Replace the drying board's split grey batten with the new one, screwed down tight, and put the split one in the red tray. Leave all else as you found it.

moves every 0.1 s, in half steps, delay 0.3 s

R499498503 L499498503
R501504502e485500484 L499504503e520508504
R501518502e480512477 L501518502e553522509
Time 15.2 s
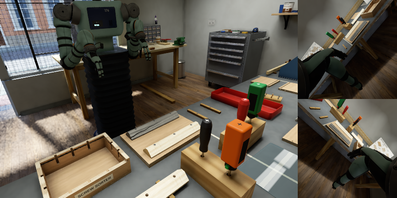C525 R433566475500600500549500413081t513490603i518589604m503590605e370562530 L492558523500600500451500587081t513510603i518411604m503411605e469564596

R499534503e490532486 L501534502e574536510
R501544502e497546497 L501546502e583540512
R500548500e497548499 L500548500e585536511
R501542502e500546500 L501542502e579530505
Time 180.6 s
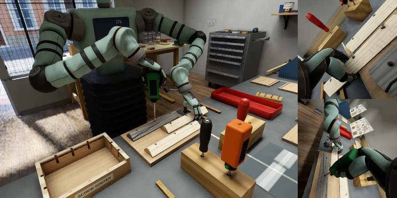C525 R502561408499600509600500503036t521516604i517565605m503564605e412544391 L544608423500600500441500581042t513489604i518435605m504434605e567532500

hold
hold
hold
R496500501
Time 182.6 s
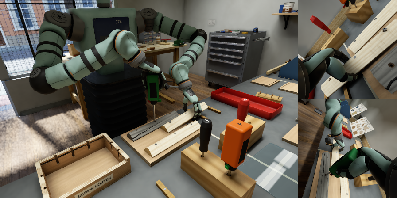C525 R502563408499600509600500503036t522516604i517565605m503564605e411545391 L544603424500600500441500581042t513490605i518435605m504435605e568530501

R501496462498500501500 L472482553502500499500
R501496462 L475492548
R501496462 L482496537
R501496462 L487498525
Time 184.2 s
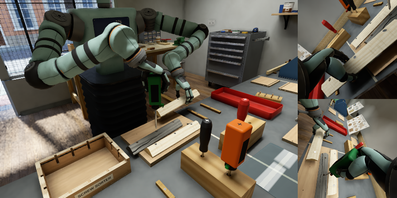C525 R501556389499600508600501503036t521516604i517565605m503564605e410538387 L538593439500600500440500580042t513490605i518435605m504435605e572524509

R435472501
R446476502 L499496503
R461482502
R475486501
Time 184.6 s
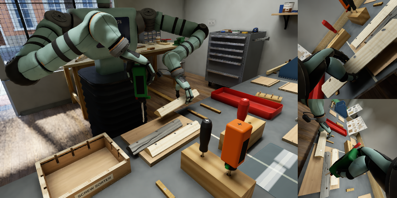C525 R489549389500600508600500503036t521516604i517565605m503564605e401535385 L538593439500600500440500580042t514490605i518435605m504435605e572524509

R488490502
R494494502
hold
hold
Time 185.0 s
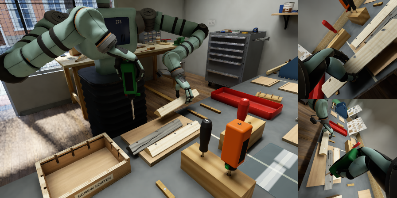C525 R482546389499600508600500503036t521516604i517565605m503564605e392532385 L538593439500600500440500580042t514490605i518435605m504435605e572524510

R499496503 L482496491t501469492
L466498477
L449498463
L435498453
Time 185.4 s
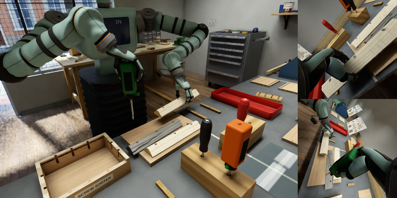C525 R482546389499600508600501503036t521516604i517565605m503564605e392532385 L538593439500600500440500580042t514490605i518435605m504435605e572524510

L425498448e459528421
L422498445e452524419
L425500448e450524426
L433502454e451522438
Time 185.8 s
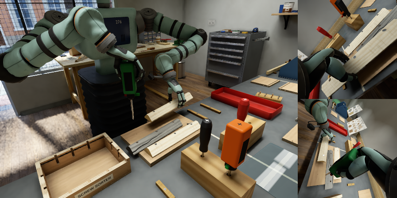C525 R482546389499600508600501503036t521516604i517565605m503564605e392532385 L524594428500600500440500580042t513490605i518435605m504435605e565531494

L455514468
L474526483499500503500
L489532497
L499532503
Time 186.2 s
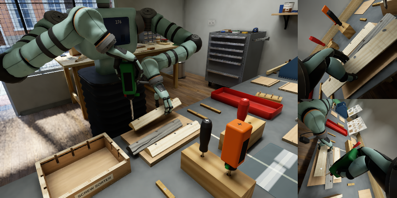C525 R481546389499600509600501503036t521516604i517565605m503564605e392532385 L510596417501600501440500580042t513490605i518435605m504435605e554536480

L501528504
L499524504
L501516502
L501506502
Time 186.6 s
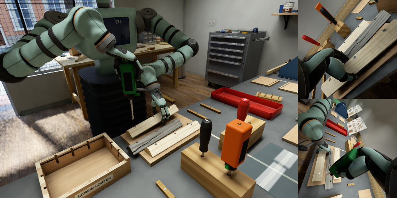C525 R482546389499600508600501503036t521516604i517565605m503564605e392532385 L508604416500600500440499580042t513490605i518435605m504435605e551541480

hold
hold
L499496503
hold
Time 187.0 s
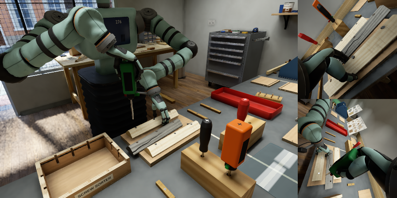C525 R482546389499600509600501503036t521516604i517565605m503564605e392532385 L508606416500600500440500580042t513490604i518435605m504435605e551542481

hold
hold
hold
hold
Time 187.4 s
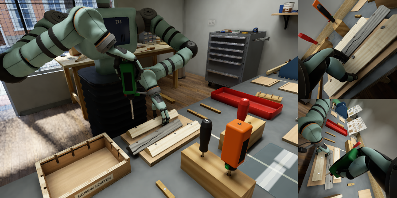C525 R482546389499600509600501503036t521516604i517565605m503564605e392532385 L508606416500600500440500580042t513490604i518435605m504435605e551542481

hold
L501496502501502497500
L503496501503502495500
L502496499503502495500
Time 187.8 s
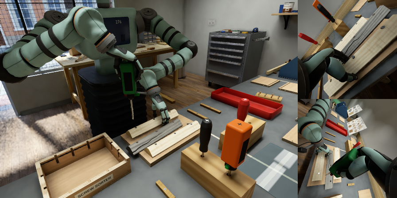C525 R482546389499600509600501503036t521516604i517565605m503564605e392532385 L508606416500600500440500580042t513490604i518435605m504435605e551542481

hold
hold
hold
hold
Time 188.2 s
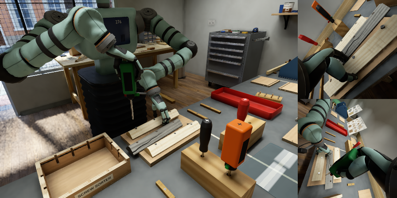C525 R482546389499600509600501503036t521516604i517565605m503564605e392532385 L509606416502600502441500581042t513490605i518435605m504435605e550542480

Rt499524494
L502498506
hold
hold
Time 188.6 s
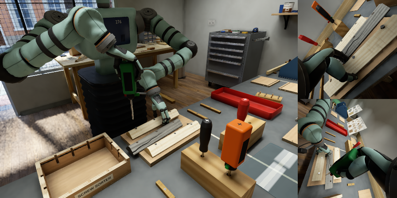C525 R482546389499600509600501503036t521516604i517565605m503564605e392532385 L509606416502600502441500581042t513490605i518435605m504435605e550542480

hold
hold
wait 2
L501498502t502478496i499514497m499508498
Lt500494500i500504500m500502500
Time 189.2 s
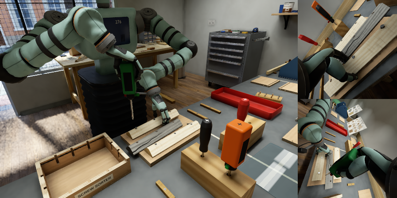C525 R481546389499600509600501503036t521516604i517565605m503564605e392532385 L509606416502600502441500581042t513490605i518435605m504435605e550542480

L501498504t500501500i500499500m500499500
Lt500501500i500498500m501498500
R507496508500494500500 L501496504t500501500i500498500m500498500
R514496517500486500500 L501492502t500501500i500497500m500497500
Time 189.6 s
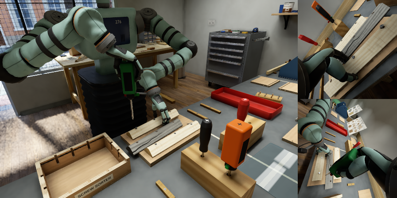C525 R481546389499600509600501503036t521516604i517565605m503564605e392532385 L509606416503600502441500581044t514491605i518435606m504435606e550542480

R520494525500478500500 L501480502t500505500i500494500m500494500e504486492
R526494530500472500500 L501468502t499505500i500493500m500493500
R529494533500468500500e546508500 L501460502t499504500
R530496537500466500500 L499456503t499501500m499497500
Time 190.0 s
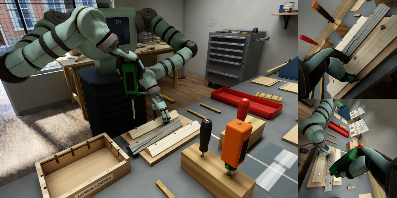C525 R483547391498600509599501511036t521516604i517565605m503564605e394532385 L509606416502600502441500581048t514493605i518432606m504432606e551542480

R530496537500466500500 L499462503i499499500
R530494535500466500500 L499472504t500499500
R530494535500468500500 L500470508497500505500
R527496533499470498500 L500462513491498511500
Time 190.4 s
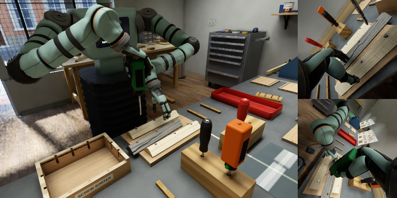C525 R491547399496600508592501538036t521516604i517565605m503564605e406533385 L509597416502600502441500581059t513497605i518426606m504426606e553537479

R524496530499472498500 L500448521485498519500
R518496526500476500500 L501436525482500524500e541474544
R514494519500484500500 L501428529481500527500e543470552
R508494512500490500500 L501426529480500529500e541472557
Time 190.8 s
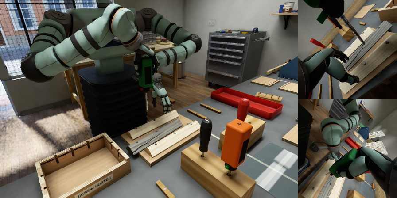C525 R496547404495600507582501557036t521516604i517565605m503564605e414532385 L509590418496600497441500580058t513497605i517425606m503425606e555535481

R502496508 L500426527480500529500
L498428526479498527500
R499494503 L494436521482498524500
L489450512485500519500
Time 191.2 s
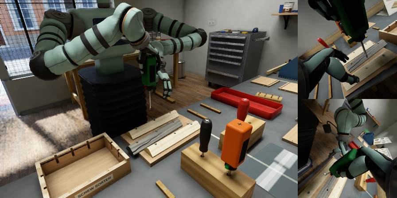C525 R499547408493600506575501566036t521516604i517565605m503564605e420532386 L509573424473594480441500580058t513497605i517425606m503425606e567528496

L480470498491500511500
R498496501 L477488488
L484496490
hold
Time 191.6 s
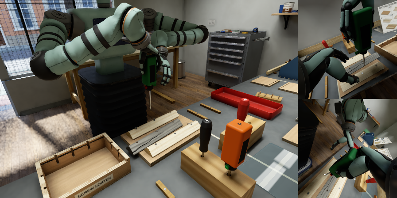C525 R499547408494600506575501566036t521516604i517565605m503564605e420532386 L506562426461587470440500580058t513497605i517425606m503425606e569526502

hold
hold
hold
hold
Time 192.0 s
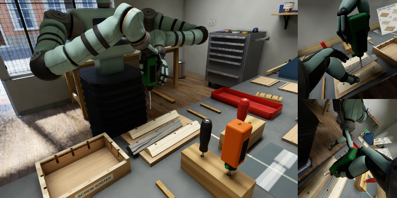C525 R499547408494600506575501566036t521516604i517565605m503564605e420532386 L504562424460587470440500580058t513497605i517425606m503425606e568527499

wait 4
L496498501
hold
hold
hold
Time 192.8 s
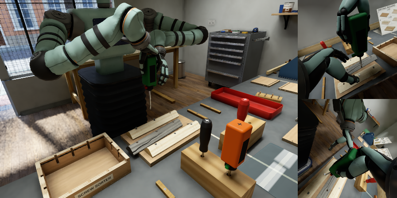C525 R499547408494600506575501566036t521516604i517565605m503564605e420532386 L504562424460587470440500580058t513497605i517425606m503425606e569527499

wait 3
L494496495
L489496491
L484496490
L482496491
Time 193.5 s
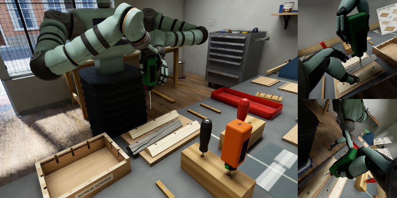C525 R499547408494600506575501566036t521516604i517565605m503564605e420532386 L504562424460587470440500580058t513497605i517425606m503425606e568527499

L485496492
Rt500525493i500482496 L486496494i501500500
hold
hold
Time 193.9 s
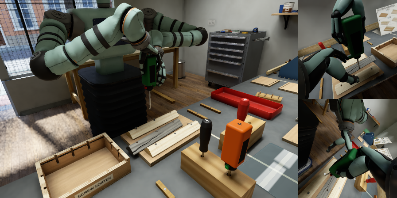C525 R499547408493600506575501566036t521515605i517564605m503564605e420532386 L501562422460587470440500580058t513497605i516425606m503425606e567528495

L511498509e511488515
L522498516
L515496514
L504496507
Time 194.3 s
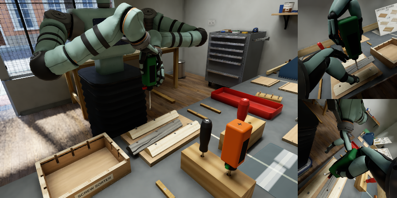C525 R499547408494600506575501566036t522516604i516564605m503564605e420532386 L500562421460587470440500580058t513497605i518426606m503425606e566528493

hold
hold
L514506504503500497500
L533518506506500492500
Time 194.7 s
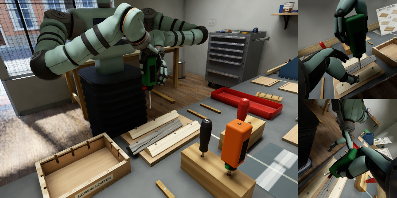C525 R499547408494600506575501566036t522516604i516564605m503564605e420532386 L503561423460587470440500580058t513496605i518425606m503425606e568526497

L554528511510500486500
L569536514514502483500
R499496503500506500500 L580542515515500481500
R501500504500514500500 L582544514514500479500
